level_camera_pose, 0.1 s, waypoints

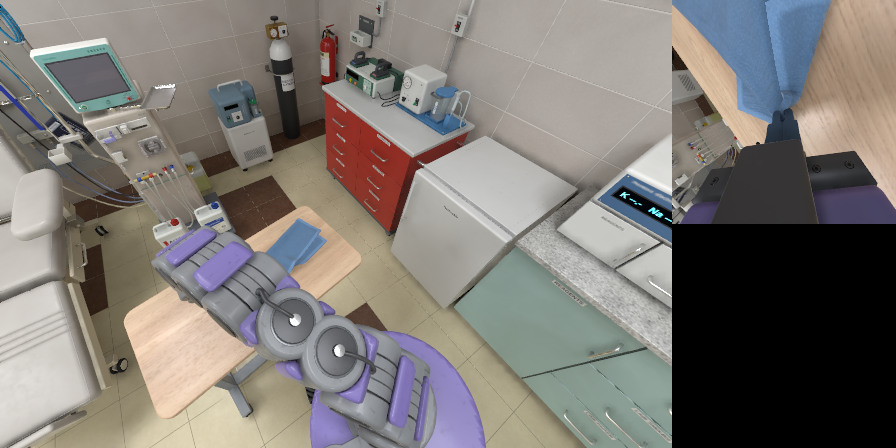R -353 865 401, 2 90 43, 30 41 -86, 4. Base. Head -22 52. Camera 1749, 0 79 61, 100 0 0
R412716350502590543530541414004 B500500500 E500500

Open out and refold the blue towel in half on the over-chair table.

R407717346502590543530541414000
